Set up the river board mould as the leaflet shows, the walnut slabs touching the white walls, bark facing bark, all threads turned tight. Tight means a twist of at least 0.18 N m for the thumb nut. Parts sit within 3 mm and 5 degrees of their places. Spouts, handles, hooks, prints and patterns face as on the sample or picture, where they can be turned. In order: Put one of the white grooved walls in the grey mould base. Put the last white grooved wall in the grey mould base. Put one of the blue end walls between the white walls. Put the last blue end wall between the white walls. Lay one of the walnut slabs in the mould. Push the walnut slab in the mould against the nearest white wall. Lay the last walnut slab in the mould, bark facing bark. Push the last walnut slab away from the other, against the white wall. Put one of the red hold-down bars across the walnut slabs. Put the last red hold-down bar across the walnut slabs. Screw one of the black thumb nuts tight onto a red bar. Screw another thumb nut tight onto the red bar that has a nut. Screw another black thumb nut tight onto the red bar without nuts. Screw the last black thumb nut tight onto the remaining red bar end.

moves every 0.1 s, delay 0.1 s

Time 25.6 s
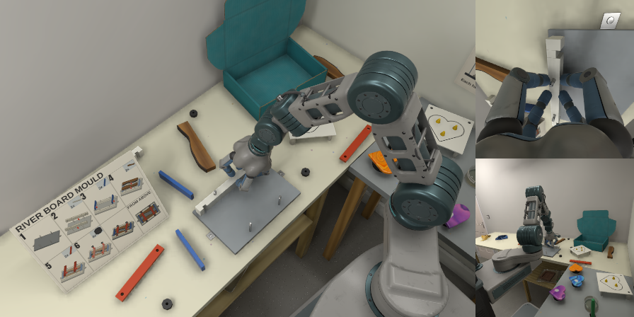C556 R504752405470595509499509400027t500476655i524500655m500523655r479500654e565636376

Rt501524487i459494467m504467476r524493487
R500500500t501524487i457494464m504467476r524493487
Rt501524487i456494464m504467476r524492488
Rt501523487i457494464m504467476r524492487
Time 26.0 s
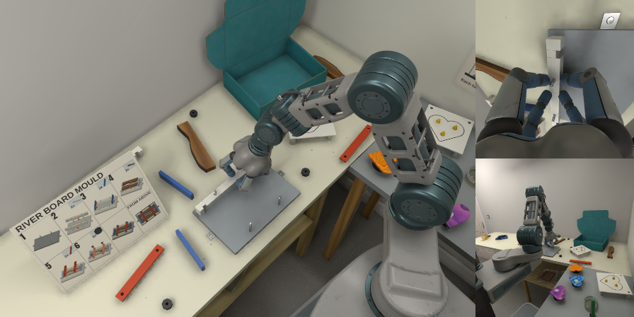C556 R504752405470595509499509400027t500476655i524500655m500523655r479500654e565636376

Rt501523487i458494466m504467476r524492488
Rt500513494i474497484m503480489r514497494
Rt500501500i497500499m500498499r501500500
Rt500498500i502500500m500502500r498500500
Rt500497500i504500500m500504500r496500500
Rt500493500i507500500m500508500r491500501
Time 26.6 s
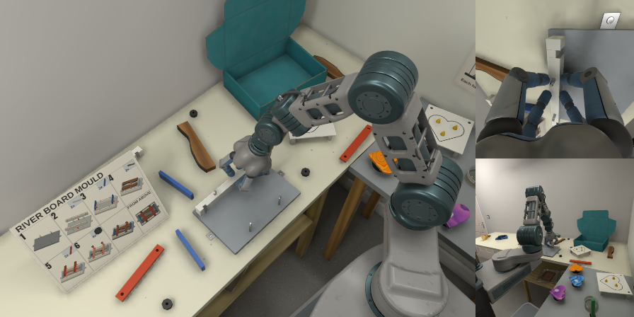C556 R504751405470595509499509400031t500475655i526500656m500524656r478500655e565635376

Rt500490501i509500501m500510501r487500502
R500496500t500491502i509500501m500510501r486500503
R500486500t500496502i504500501m500505501r493500502
R501475497503500501500i501500501m500501501r498500501
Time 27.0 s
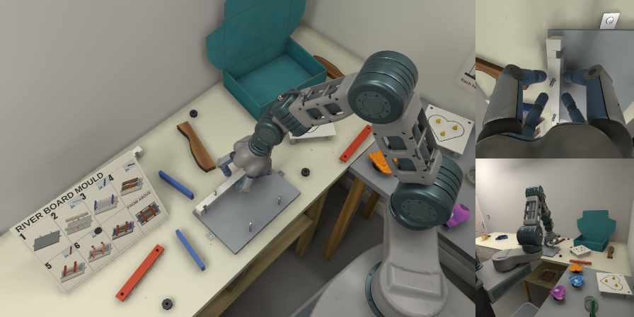C556 R504751405470595509499509400050t500465656i535500657m500534657r466500656e565635376

R502466493507501504500
R495466491511502507500
R481477494514502509500
R469489501514501510500
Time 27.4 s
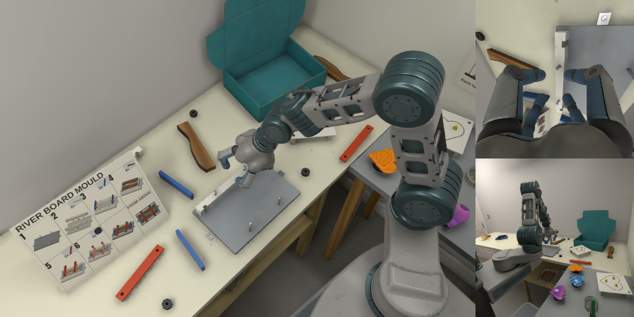C556 R504740403466593516497516401053t500464658i536500657m500536657r464500657e574629369

R465495509514500510500
R465497515514500510500
R464498517515500510500
R461499519514500510500
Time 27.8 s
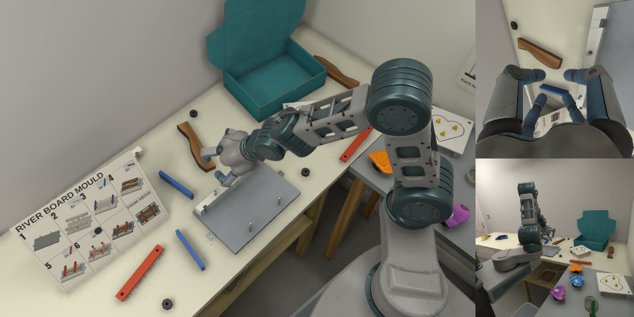C556 R489735406452580536491536407052t500464658i536500657m500535657r464500657e567630366

R458499521512500510500
R456501523508500507500
R454502524502499502500
R454503524496498498500
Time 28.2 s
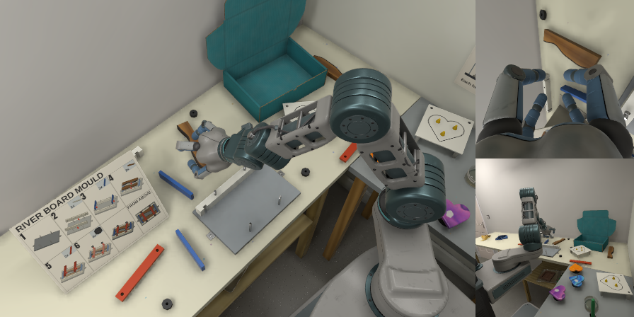C556 R471734414442566547486549414052t500464658i536500657m500535657r464500657e553637367

R454505524490497494500
R455506522487496491500
R455506519486496490500
R456504510486497490500
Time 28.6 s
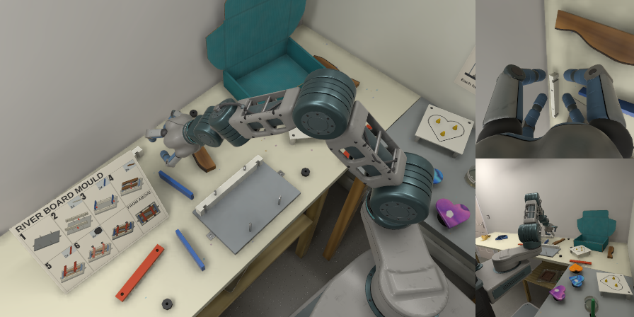C556 R453736422445574539491542410052t500464658i536500657m500535657r464500657e539644375

R456500496487497490500
R460501487488497490500
R468510485491498492500
R480516490494499494500
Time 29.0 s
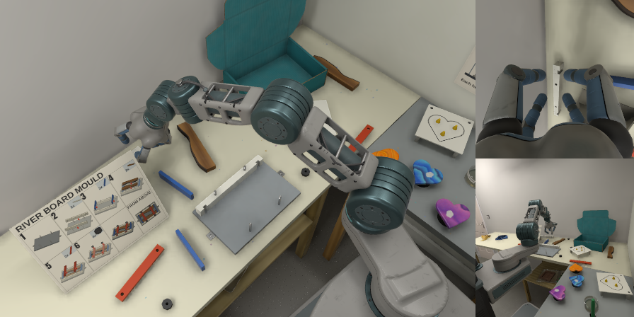C556 R433738421458589519503522402052t500464658i536500657m500535657r464500657e522656379

R491515495497500497500
R497509499
R500504501
hold
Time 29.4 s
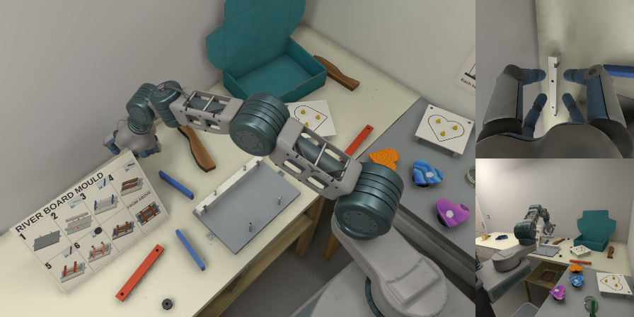C556 R428743418464592513504516401052t500464658i536500657m500535657r464500657e514664379

hold
hold
R493506500498500499500t500501500i499500500r501500500
R486513500496501497500
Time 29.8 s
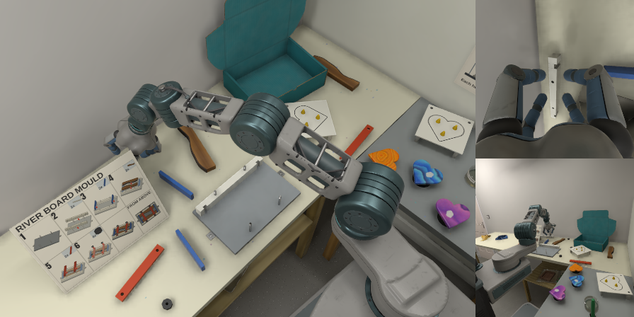C556 R428744418464592514504516401052t500464658i536500657m500535657r464500657e514664379

R483519500496502497500
R486521501497501498500t500506500i494500500m500494500r505500500
R492518502t500512500i488500500m500488500r511500500
R495514501t500512500i488500500m500488500r511500500
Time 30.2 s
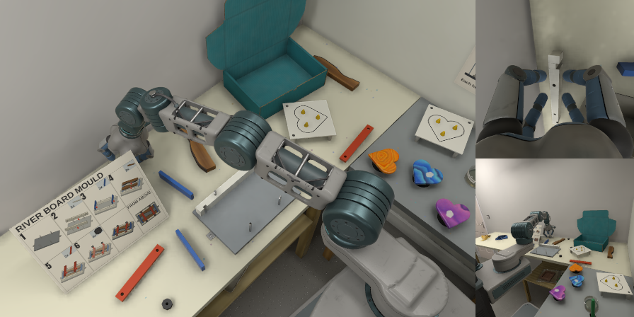C556 R422751418468594509503511401049t500466658i534500657m500534658r466500657e506677379

R498507500t500503499i495500499m500495499r505500499
Rt500510494i483500491m500483491r516500492
R499504500t500521487i468500480m500469480r530500481
Rt500528483i460500472m500462473r537500474
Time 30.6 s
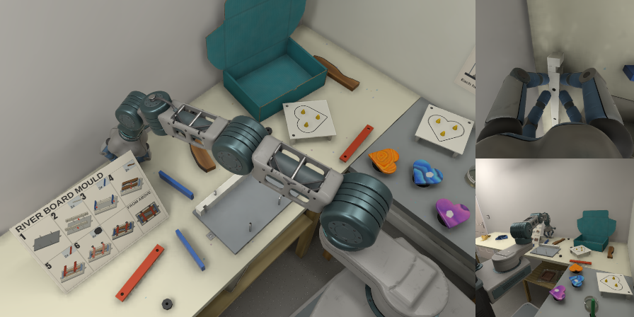C556 R421754418468594509503511401029t500475656i525500656m500523656r477500655e504681379

R500503500r535500476
Rt500526485m500464475r533500478
R501503500500501500500t500525485
R501502500i461500472
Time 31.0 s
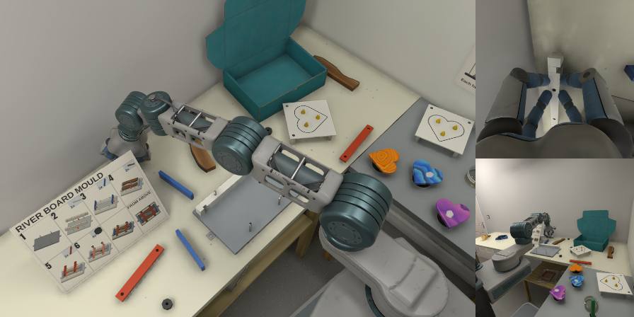C556 R421754418467594509503511401026t500476655i524500656m500522655r479500654e504682379

R502496499
R503488499
R504478499
R506475498
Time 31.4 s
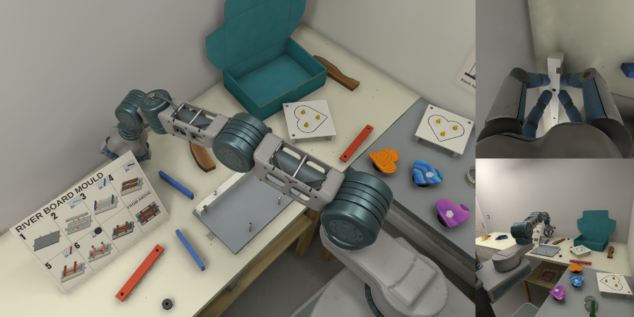C556 R421753418468594509503511401026t500477655i524500656m500522655r480500654e505679379

R505479498
R503486499
Ri461499472m501465475r532499479
R501498500
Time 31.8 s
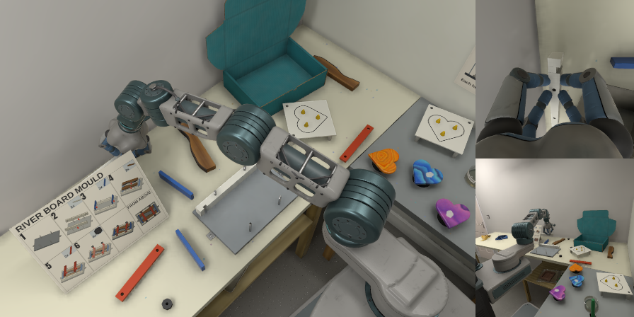C556 R423744418468594509503511401026t500477655i524500656m500522655r480500654e507672379

hold
Ri461499472m501464475r532499479
R500498500t500525486i461499472m501464475r532499479
R504495501498503500500i461499472m501464475r531499480
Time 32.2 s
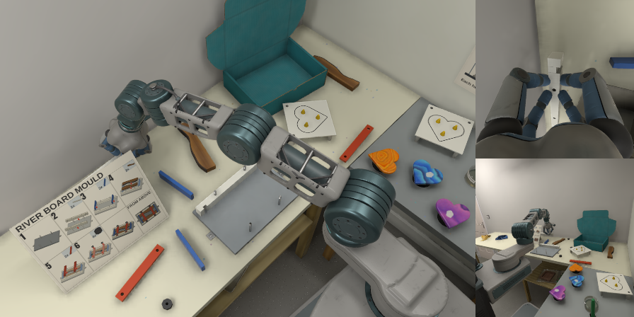C556 R423744418468594509503511401026t500477655i524500656m500522655r480500654e508672379

R510492503497506499500i461499472m501464475r531498480
R521490508495510497500i461498472m502464475r531498480e510491507
R530490513494514496500i461498472m502464475r531498480e514490511
R536490516494516495500i461498472m502464475r531498480
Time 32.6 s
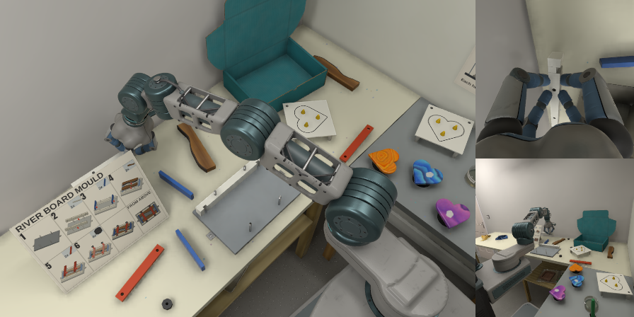C556 R429741420472596508492506401026t500477655i524500656m500522655r480500654e510669380

R538490515494516495500i461498471m502464474r531498479
R535492507494517495500i461498471m502464474r531498480
R532494500494518496500i460498471m502464474r531498480
R527496493495517497500i460498471m502464474r531498480
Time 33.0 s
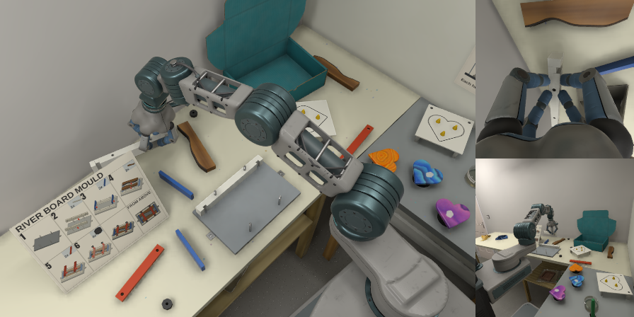C556 R443738426480598507470500404026t500477655i524500656m500522655r480500654e517663384

R525496491496517498500i460498471m502464474r531498480
R523496489496518498500i460498471m502464474r531498480
R522496488496518498500i460498470m502464474r531498480
R522497487496518497500i460498470m502465474r531498480
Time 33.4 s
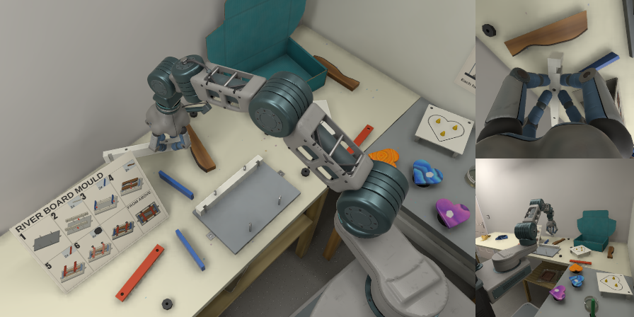C556 R455737422486599505443496418026t500477655i524500656m500522655r480500654e523653383

R522497488497518497500i460498470m502465474r531498480
R521496488497518498500i460498470m502464474r531498480
R520495486497518498500i460498470m502465474r530498480
R519495486497518498500i460498470m502465474r530498480
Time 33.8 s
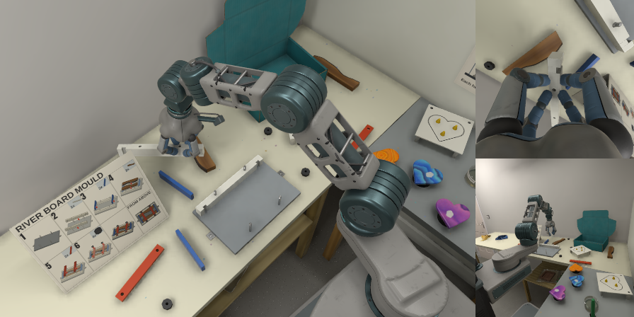C556 R464736417490599504426495433026t500477655i524500656m500522655r480500654e529646380

R518495486498518498500i460498470m502465474r530497481
R518494486498518498500i460498470m502465474r530497481
R518494486498518497500i460498470m502465474r530497481
R517495487498518497500i460498469m503465474r530497481
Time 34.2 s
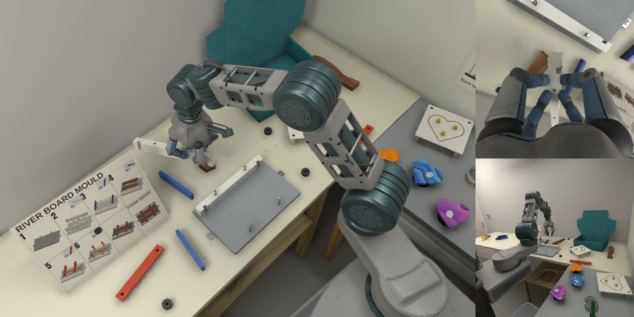C556 R473733411495600503409496460026t500477655i524500656m500522655r479500654e534640376

R516495487498518498500i460498469m503465474r530497481
R516495487499518498500i460497469m503465474r530497481
R516495487499518497500t501525485i459497469m503465474r530497481
R515495486499518497500i459497469m503465474r530497481
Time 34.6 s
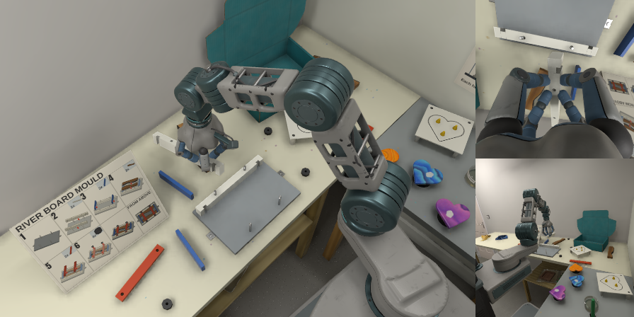C556 R481732405499600502401499486026t500477655i524500655m500522655r479500654e538636373

R515495487499519498500i459497469m503465474r530497481
R515495488500519498500i459497469m503465474r530497481
R514495488500518497500i459497469m503465474r530497482
R513496487500518497500i459497469m503465474r529497482
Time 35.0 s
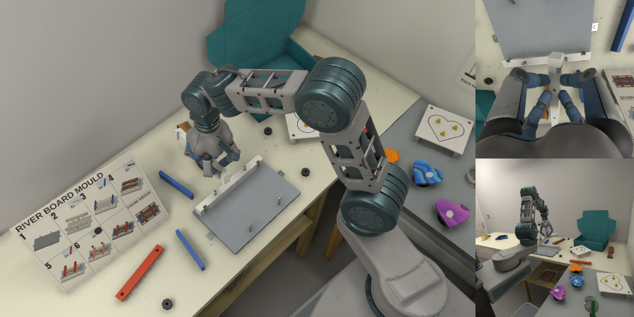C556 R487730400503600501401503514026t500477655i523500656m500522655r479500654e541632369

R513496488500518497500i459497469m503465475r529497482
R513496488500518497500i459497469m503465475r530497482
R512497488501518497500i459497469m503465475r529497482
R512497487501518497500i459497468m503465474r529497482
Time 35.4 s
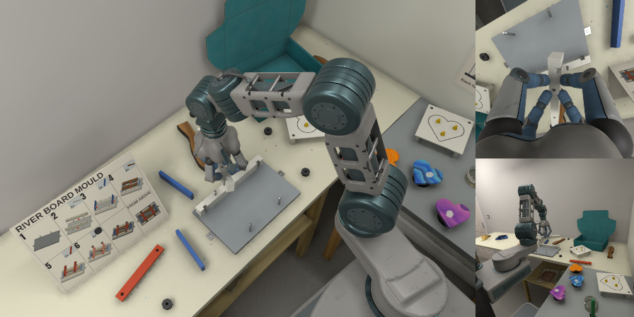C556 R493728395508600500409507540026t500477655i523500656m500522655r479500654e544630366

R511497486501518497500i459497468m503465474r529497482
R511498486501518497500i459497468m503465474r529497482e506497495
R510498487502518496500i459497468m503465474r529497482
R510499487502518496500i459497468m503465474r529496482
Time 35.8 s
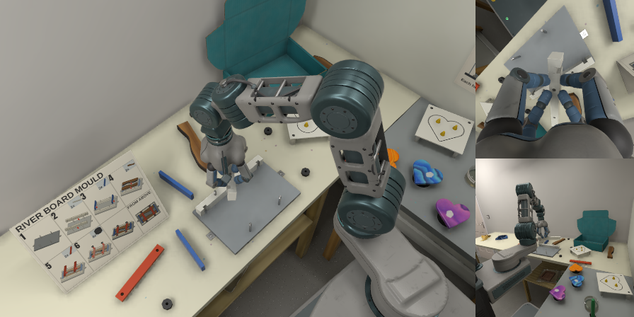C556 R498728389512599499423510563026t500477655i523500655m500522655r479500654e547628363

R508500485502518497500t501525485i459497468m503465474r529496482
R508501486502518497500i459497467m503465474r529496482
R507503487502518496500i458497468m503465475r529496483
R506505486503518495500t501525486i458497468m503465475r529496483
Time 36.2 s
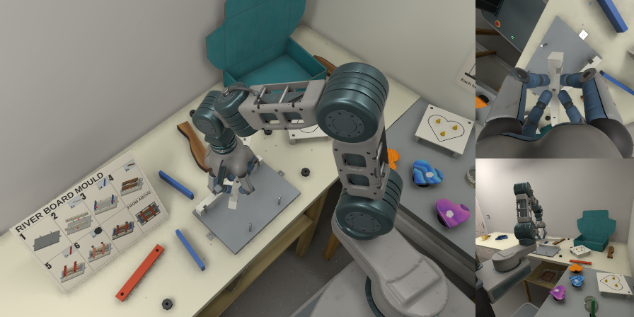C556 R502728383516599498444511582026t500477655i523500655m500522655r479500654e548627360

R506506485503518496500t501525486i459497468m503465475r529496483
R506507484503517496500t501525486i459497468m503465475r529496483
R506508483503517496500t501525486i458497468m503465475r529496483
R506509482503518495500i458497467m503465474r529496482
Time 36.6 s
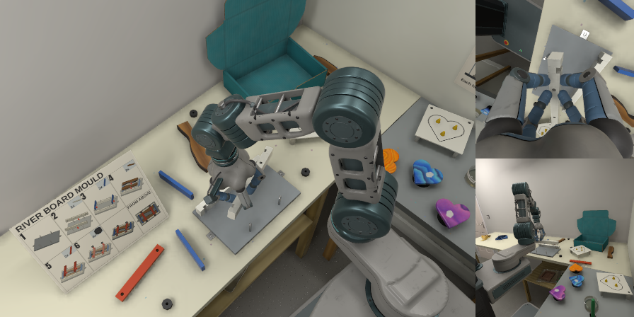C556 R505731377522598497468510594026t500477655i523500655m500522655r479500654e546626357

R507510480504517495500t501525486i458497468m503465475r529496483
R508509479504516495500t501525486i459497468m504465475r528496483
R507507479503514495500t501525486i459497468m504465475r528496483
R505507486502509497500t501525486i458497468m504465475r528496483
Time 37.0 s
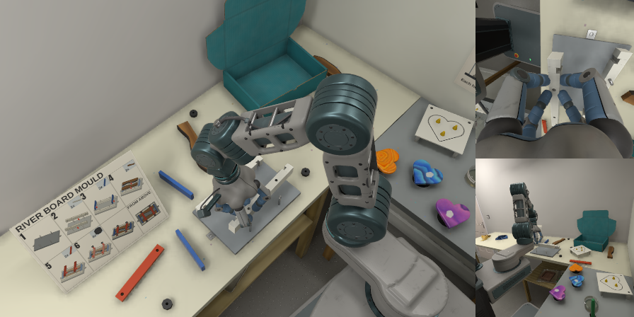C556 R509735368528596496493506600026t500477655i523500655m500522655r479500654e543626354

R503507492501504498500t501525486i458497467m504465475r528496483
R501504497500502499500t501525486i458496467m504465475r528496483
R500501499t501525486i458496467m504465475r528496483
Rt501525486i458496467m504465475r528496483
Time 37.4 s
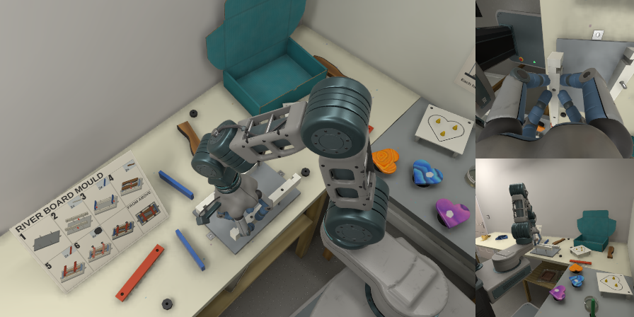C556 R510738365530595495500505600026t500477655i523500655m500522655r479500654e541627352

Rt501525486i458496467m504465475r528496483
Rt501524486i458496467m504465475r528496483
R500501500502500499500t501524486i458496467m504465475r528496483
R499502500503499499500t501525486i458496467m504465475r528495483
R499503500t501525486i458496467m504465475r528495483
R499504500t501525486i458496467m504466475r528495483
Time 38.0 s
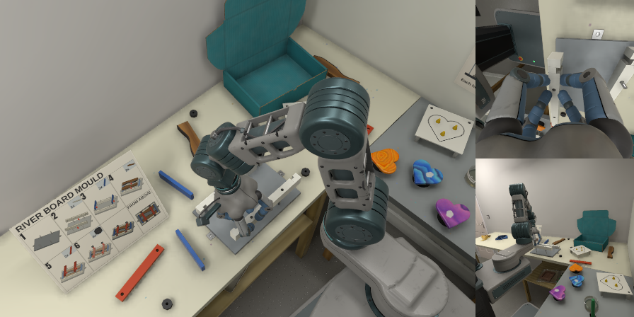C556 R510739365530595497499503600026t500477655i523500655m500522655r479500654e540627352

R500505500t501525486i458496467m504466475r528495483
R500505500t501525486i458496467m504466475r528495483
R500505500t501525486i458496467m504466475r527495483
R500505500i458496467m504466475r527495484
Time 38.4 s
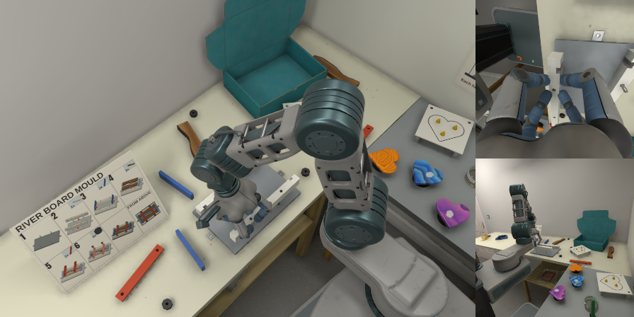C556 R509741365530595497499503600026t500477655i523500655m500522655r479500654e538627352

R500504500i458496467m504466475r527495484
R500504500t501524487i458496467m504466475r527495484
R500505500t501524487i458496467m504466475r527495484
R500505500t501525486i458496466m504466475r527495484
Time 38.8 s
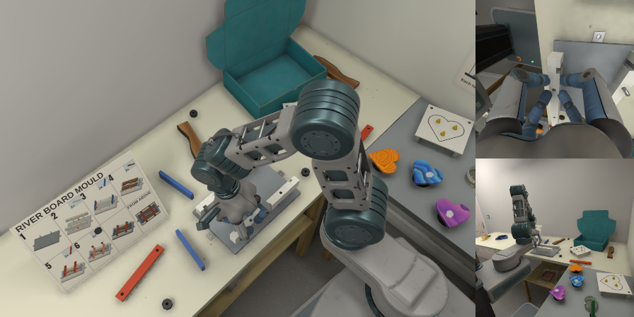C556 R509743365530595497499503600026t500477655i523500655m500522655r479500654e537628353

R500505500t501525486i458496466m504466475r527495484
R500505500t501525486i458496466m504466475r527495484
R500505500t501525486i458496466m504466475r527495484
R500504500t501525486i458496466m504466475r527495484
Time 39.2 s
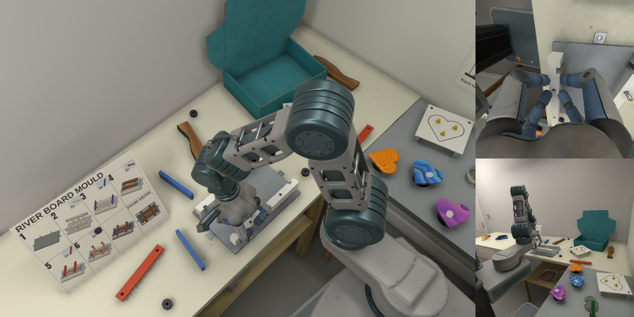C556 R509746365530595497499503600026t500477655i523500655m500522655r479500654e535629353

R501504500t501525486i458496466m504466475r527495484
R501505500t501524486i458496466m504466475r527495484
R500505500t501525486i458496466m504466475r527495484
R500505500t501525486i458496466m504466475r527495484
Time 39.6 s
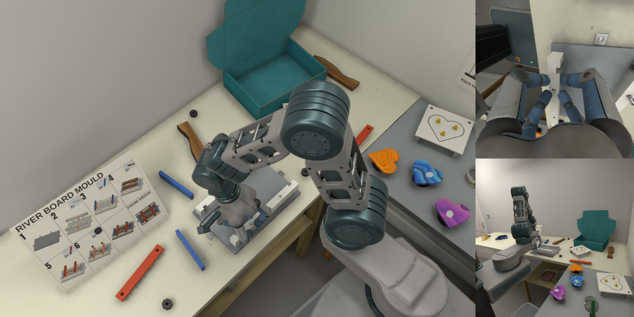C556 R509748365530595497499503600026t500477655i523500655m500522655r479500654e533630354

R500505500t501525486i458496466m505466475r527494484
R500505500t501524486i458496466m505466475r526494484
R500504500t501524486i458495466m505466475r526494484
R500504500t501525486i458495466m505466475r526494484
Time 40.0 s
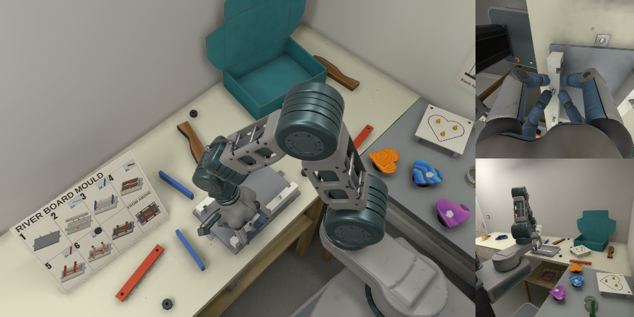C556 R509750365530595497499503600026t500477655i523500655m500522655r479500654e531631354

R500505500i458495466m505466476r526494485
R500505500t501524487i458495466m505466476r526494485
R500499500t501524487i459495468m505466476r526494485
Rt501524487i459495468m505466475r526494485
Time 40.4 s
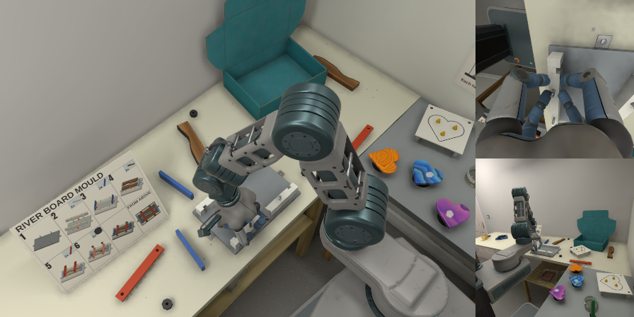C556 R509752365530595497499503600026t500477655i523500655m500522655r479500654e530631354

Rt501524487i458495467m505466476r526494485
Rt501524486i458495466m505466475r526494485
Rt501524486i458495466m505466475r526494485
Rt501524487i458495467m505466476r526494485
R500500500t501517491i468497479m503475484r519497490
Rt500505498i490499495m501492496r506499498
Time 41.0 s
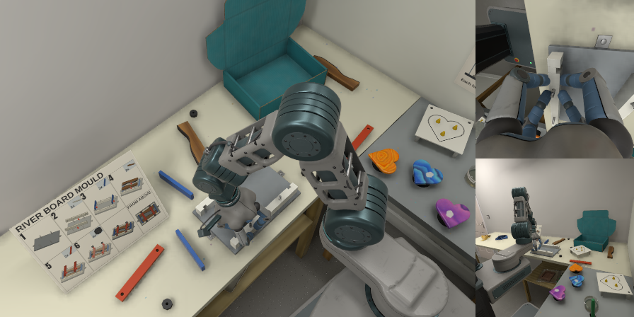C556 R509752365530595498499503600026t500476655i523500655m500522655r479500654e530631354

Rt500499500i501500500m500501500r499500500
Rt500497500i503500500m500503500r497500500
Rt500495500i505500500m500506500r494500500
Rt500491501i509500501m500511501r488500502
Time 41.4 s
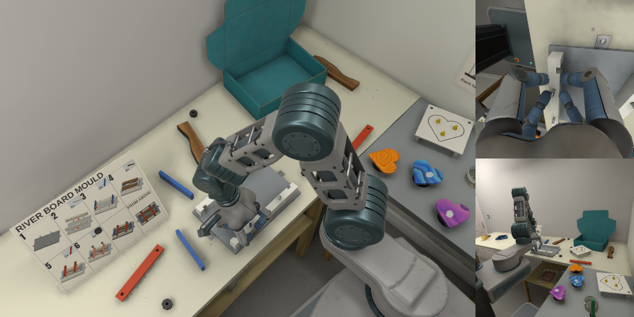C556 R509751365530595498499503600031t500474655i526500656m500524656r478500654e530631354

R500498500t500489502i511500502m500512501r485500503
R500488500t500494502i507500502m500507501r489500503
R500479500501499502500t500502501i498500501m500497501r501500502
R499479499502495507500t500509501m500496501r503500501
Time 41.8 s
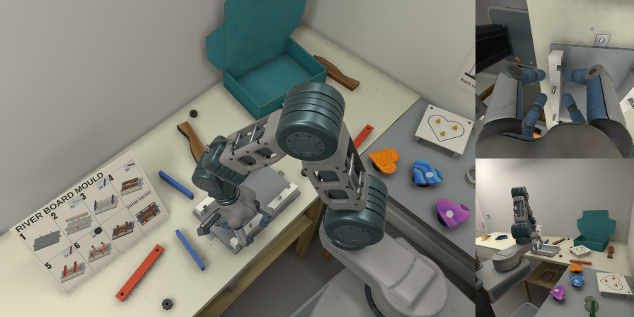C556 R509750365530595498499503600053t500464657i536500657m500536657r464500657e532630354

R497482499503491512500t500505500i495500500m500496500r505500500
R496485498503489514500t500505500i495500500m500495500r506500500
R495488497504488514500t500504498i494500498m500493498r507500498
R493490497505488514500t500512495i483500493m500482493r518500493
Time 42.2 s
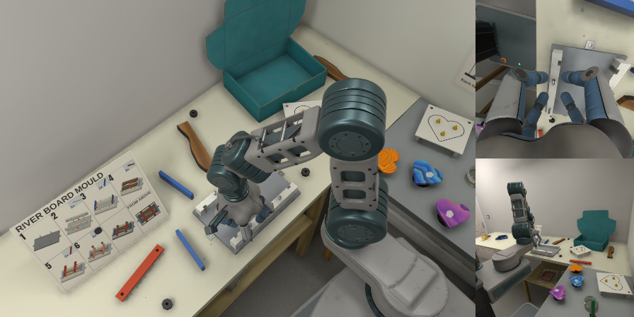C556 R507741365512599504485497599039t500471658i530500657m500530657r470500658e546625350

R492492497505489514500t500504499i493500498m500494498r507500498e532496499
R491493497505489514500t500508497i487500495m500488495r513500495e529498505
R491495496506489513500t500494503i508500504m500508504r492500504e526499506
R490496496507489513500e522500507
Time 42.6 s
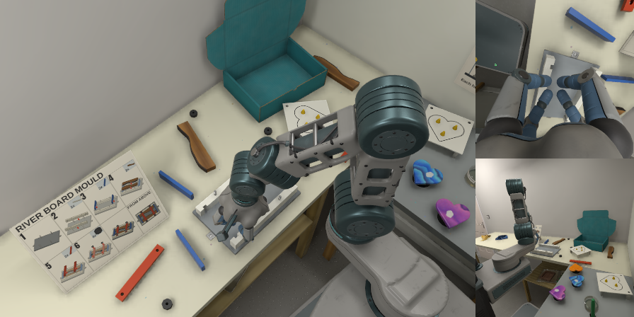C556 R503738364490599512470485594018t500480654i517500653m500517653r483500653e559623349

R490497496507488513500e518500509
R490497496507488513500e514500508
R489498495507487512500e509501505
R489499494508487511500e504502501
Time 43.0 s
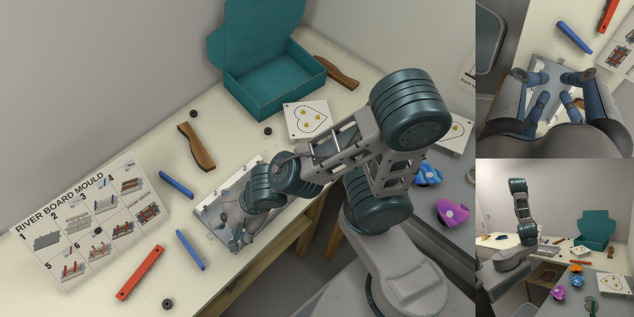C556 R498736362469593518459469586034t500473657i527500657m500527657r473500657e567623353

R488500495508487510500e500502499
R485500495507485505500e495503498
R483500495507484500500e491503499
R482500494505483495500e488503499
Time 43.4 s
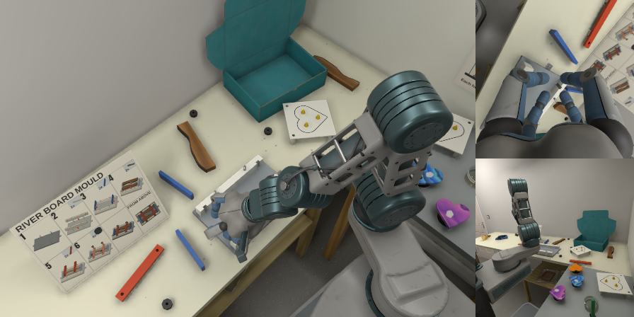C556 R493736360455587520449457574035t500473657i527500657m500527657r473500658e567624353

R483499495503484492500e487504501
R483500496502485490500
R484500496501486488500
R484500496499486487500
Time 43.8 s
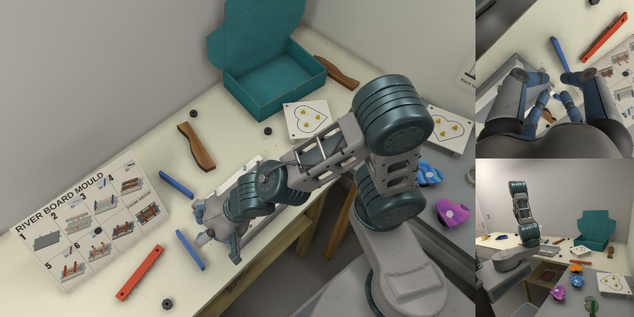C556 R485736357462591515426460554035t500473657i527500657m500527657r473500658e561626353

R484501496499486487500
R484502496499487488500
R484504495498487488500
R484506496497487487500
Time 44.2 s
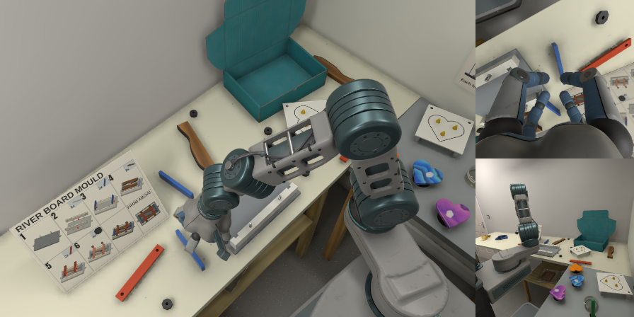C556 R479737355478597508410476538035t500473657i527500657m500527657r473500658e551628353

R485507497497487487500
R486510497497487488500
R490513497497488490500
R494513499498492494500
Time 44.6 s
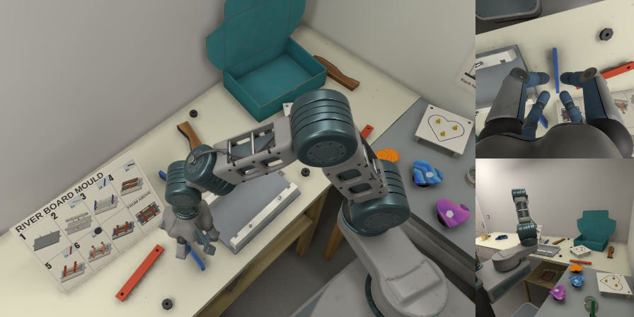C556 R474740353494600502403494522035t500473657i527500657m500527657r473500658e537633353

R498510500499495497500
R499505500
R500502500
hold
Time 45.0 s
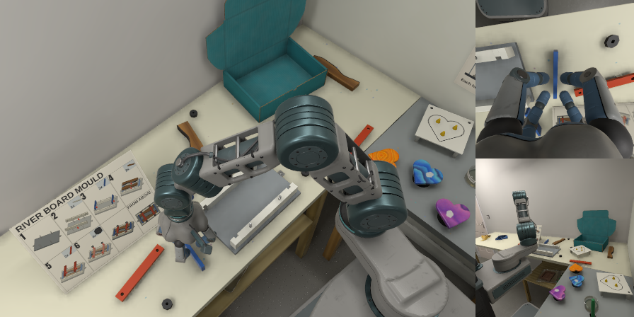C556 R472744353500600500401500513035t500473657i527500657m500527657r473500658e530637353

hold
R500508500
R500516500
R500521500
